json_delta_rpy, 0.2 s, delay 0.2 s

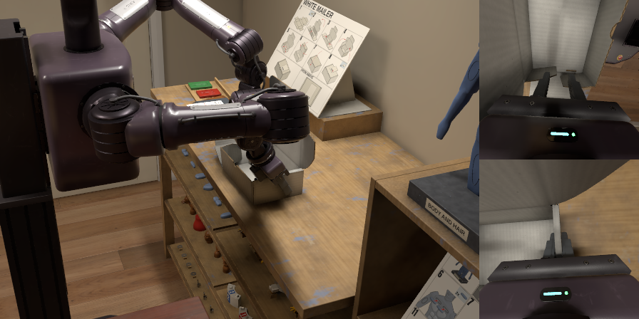R 513 -35 29, 53 2 -85, 5 -100 1, 9. L 485 150 77, -3 -1 -100, -100 -5 3, 36. Base. Camera -91 -1219 829, 33 82 -48, 93 -37 1

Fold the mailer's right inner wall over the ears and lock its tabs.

{"right": {"position": {"x": 0.7, "y": 0.0, "z": 1.7}, "grip": 0.00}, "left": {"position": {"x": -0.3, "y": 0.6, "z": -0.5}}}
